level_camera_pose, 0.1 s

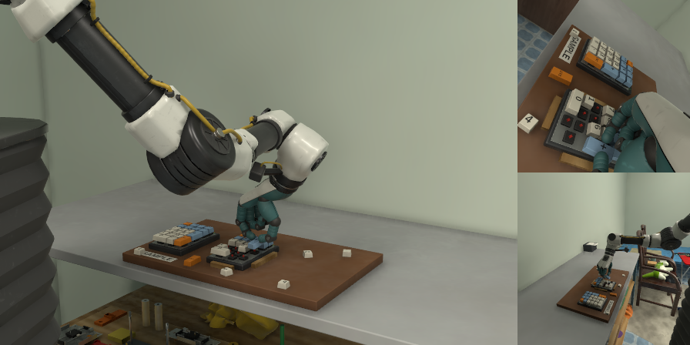R -5 427 1245, 0 100 0, -71 0 70, 4, tips 18 32 107, 18 59 108, 7 43 72, -10 40 64, -21 40 57. Base. Camera 485, 0 22 97, 100 1 0
R499607561500600500429500570004t500500500i500500500m500500500r500500500l500500500 B500500500

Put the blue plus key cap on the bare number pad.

R498607565500600500418500557003t500500499i500500499m500500501
